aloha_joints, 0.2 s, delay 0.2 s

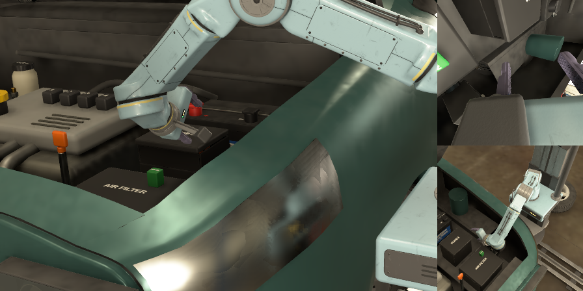R joints -21 58 -14 79 -63 76 16, 657 -5 236, 0 -77 -64, 1 -64 77, 72. Torso joints 459. Base. Camera -132 1188 724, 48 -81 -34, -87 -49 -6
[-0.371, 1.007, -0.240, 1.379, -1.102, 1.328, 0.282, 1.00, 0.459, 0.000, 0.000, 0.000]

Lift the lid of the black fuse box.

[-0.357, 1.036, -0.239, 1.349, -1.099, 1.319, 0.279, 0.96, 0.459, 0.000, 0.000, 0.000]
